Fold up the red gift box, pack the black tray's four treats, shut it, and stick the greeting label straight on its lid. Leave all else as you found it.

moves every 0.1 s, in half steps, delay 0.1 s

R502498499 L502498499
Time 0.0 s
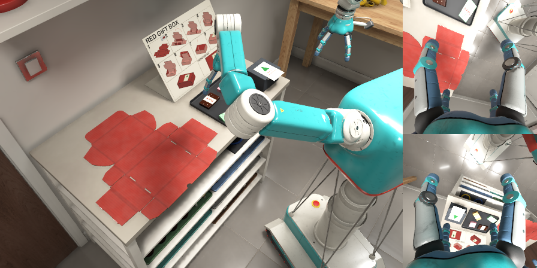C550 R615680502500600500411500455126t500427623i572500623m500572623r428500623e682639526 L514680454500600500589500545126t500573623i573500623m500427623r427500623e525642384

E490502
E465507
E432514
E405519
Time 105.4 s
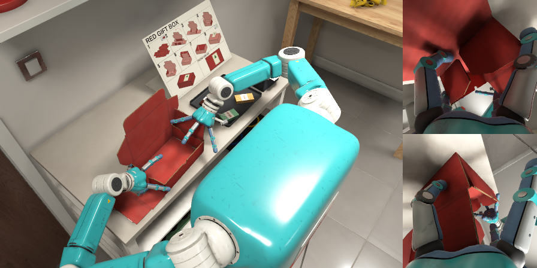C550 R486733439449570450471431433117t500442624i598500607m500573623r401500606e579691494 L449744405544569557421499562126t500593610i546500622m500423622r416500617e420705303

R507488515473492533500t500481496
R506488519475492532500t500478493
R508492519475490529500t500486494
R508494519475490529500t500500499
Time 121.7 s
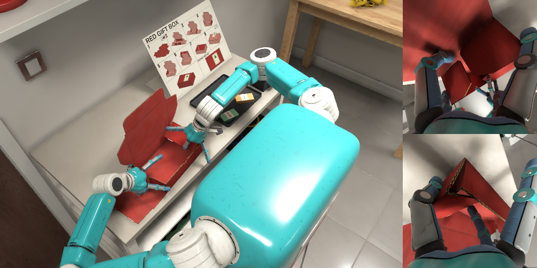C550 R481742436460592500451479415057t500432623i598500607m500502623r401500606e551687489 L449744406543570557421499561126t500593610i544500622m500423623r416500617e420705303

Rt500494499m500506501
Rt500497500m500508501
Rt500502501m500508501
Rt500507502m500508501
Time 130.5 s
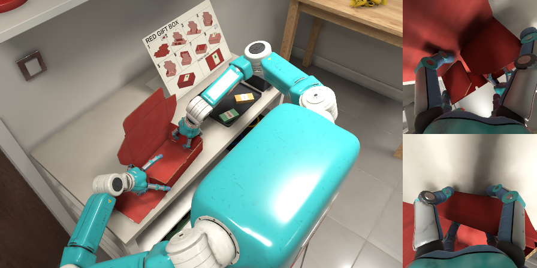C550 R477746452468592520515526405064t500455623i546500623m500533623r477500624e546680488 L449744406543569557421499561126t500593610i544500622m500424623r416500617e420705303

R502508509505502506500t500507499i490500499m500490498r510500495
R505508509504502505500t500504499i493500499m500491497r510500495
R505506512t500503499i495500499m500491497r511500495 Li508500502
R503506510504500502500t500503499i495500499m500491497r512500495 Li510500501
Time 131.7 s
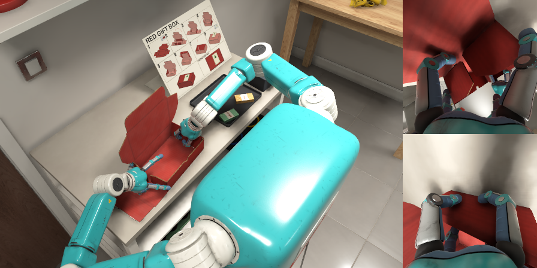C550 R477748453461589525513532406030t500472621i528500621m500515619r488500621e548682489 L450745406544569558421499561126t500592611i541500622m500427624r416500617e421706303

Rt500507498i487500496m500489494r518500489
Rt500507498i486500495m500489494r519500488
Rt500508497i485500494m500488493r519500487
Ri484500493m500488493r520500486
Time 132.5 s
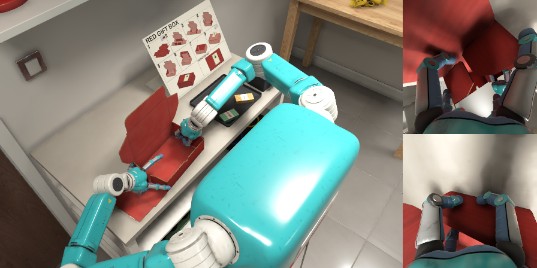C550 R477749454461589525513532406022t500475620i525500620m500510617r491500620e548682489 L450745406544569558421499561126t500592611i541500622m500426624r416500617e421706303

Rt500511496i480499491m500487492r522499483
Rt500511495i479499490m500486491r523499481
Rt500512495i478499490r524499481
Rt500512494i478499488m500485490r525499479
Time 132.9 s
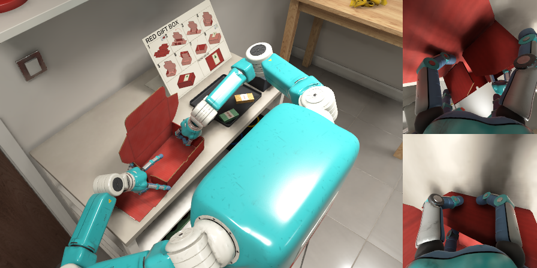C550 R477749454462589525513532406020t500476619i524500620m500509617r492500620e548682489 L450745406544569558421499561126t500592611i541500622m500426624r416500617e421706303

Rt500512494i477499488r525499479
Rt500513494i476499487m501485489r525499478
Ri476498486r525499477
Rt500514493i475498485m501484488r526499476
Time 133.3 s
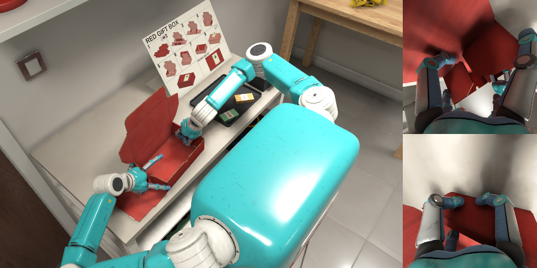C550 R477749454462589525513532406017t500477619i523500619m500508616r493500619e548682489 L450745406544569558421499561126t500592611i541500622m500426624r416500617e421706303

R500498497498498501500t500511495i479498489m501488492r523498480
R499498496497498505500t500507497i484498492m501492495r519498484
R496500493496496508500t500504499i487498495m501496498r516498488
R495502491495496510500t500501500i492497498m501501501r512498492
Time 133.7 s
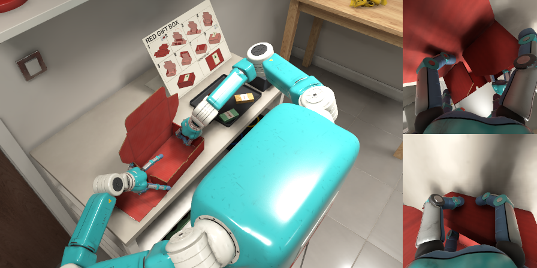C550 R477749454459588523513531406017t500477619i523500619m500508616r493500619e549683489 L450745406544569558421499561126t500592611i541500622m500426624r416500617e421706303

R497506490495496510500i491497497m501500500r513497491
R498510491496496508500i492497497m501501500r511497492
R498514491t500501500i493497498m501502501r510497493
R498516491i494497498m501502501r509497493 Li512500501
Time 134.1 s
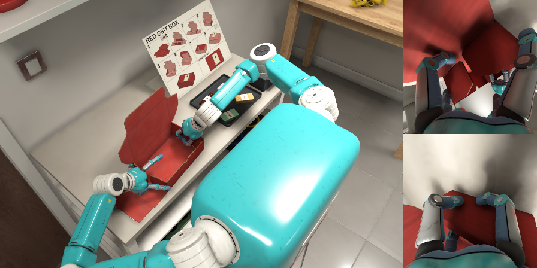C550 R477749454454586521514531406019t500476620i524500619m500509617r493500619e552684490 L449745406544569557421499561126t500592611i541500622m500426624r416500617e420706303

R498516491i494497499m500497498r508497495 Li515500500
Rt500501500i495497499r508497496 Li518500499
Ri495497499m500497498r507497496
Ri494497499r507497497
Rt500501499i494497499r506497497
R499512493i494497499m500499499r506497497
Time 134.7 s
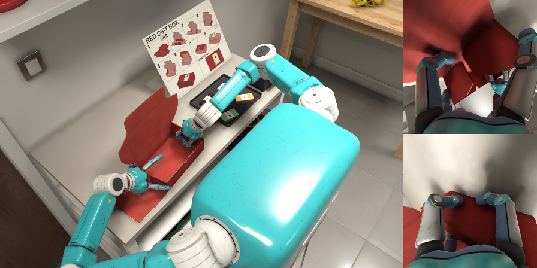C550 R476750454454586521514531406021t500475620i525500619m500509617r493500618e552685490 L449745406544569558421499561126t500592611i541500621m500426624r416500617e420706303

R500514494i494497499r506497497
R500518494i494497499r506497497
R502520496i495497499m500499500r505497497
R502520496t500500501i496500500r508500495
R500520497
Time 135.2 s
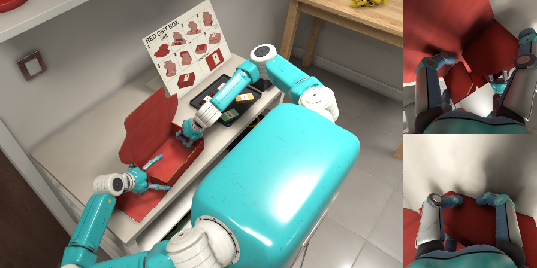C550 R477750454454586520515530406021t500475620i524500619m500509617r493500618e552685490 L449745406544569558421499561126t500592611i541500621m500426624r416500617e421706303

R502520499
Ri496500499
Rt500501499
hold
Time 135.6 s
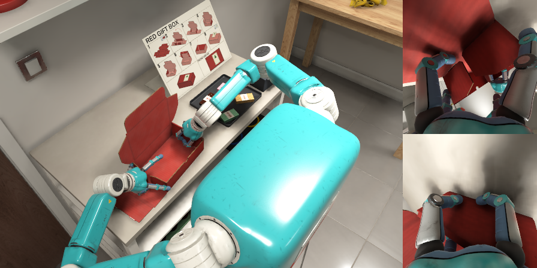C550 R477751454454587519515529406022t500474621i524500619m500509617r493500618e553685490 L449745406544569558421499561126t500592611i541500621m500426624r416500617e421706303

hold
R500518497504502502500
R502520499506502500500
R502522499507502499500
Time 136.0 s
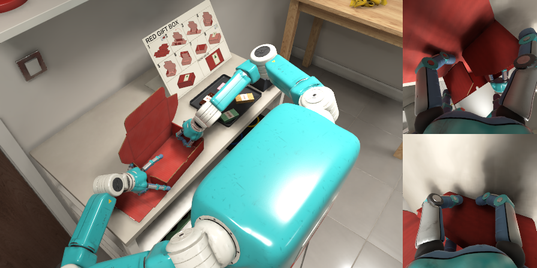C550 R477751454454587520516530406022t500474620i523500619m500509617r493500618e552685490 L449745406544569558421499561126t500592611i542500621m500426624r416500617e421706303

R503524500510504497500
R503524500510504497500
R503526500510504497500
Rt500507499i492500498m500492498r515500494
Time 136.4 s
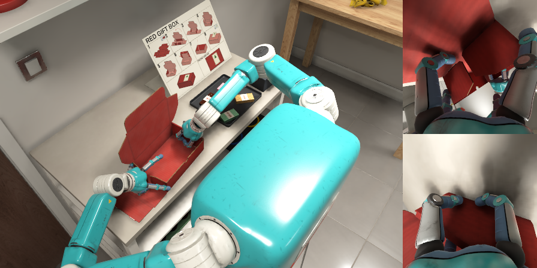C550 R477751454457587522518532407021t500475620i521500619m500509617r493500618e551684490 L449745406544569558421499561126t500592611i542500621m500426624r416500617e421706303

hold
R500524500507506502500
Rr514500492
Rm500493496
R500520500
R499512498504504502500
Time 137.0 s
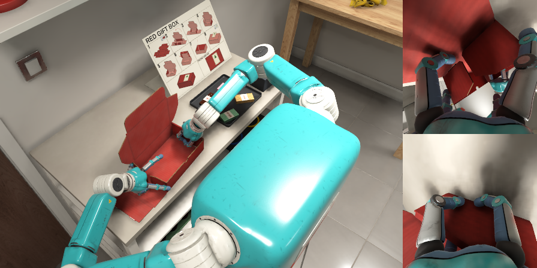C550 R477752454458588523518533407016t500478620i519500619m500508618r495500620e550684489 L449745406544569558421499561126t500592611i542500621m500426624r416500617e421706303

R499506498501502502500
R499500498501500502500
R502498496 L500508497500502500500
R508498494504506502500 L500508497500504500500
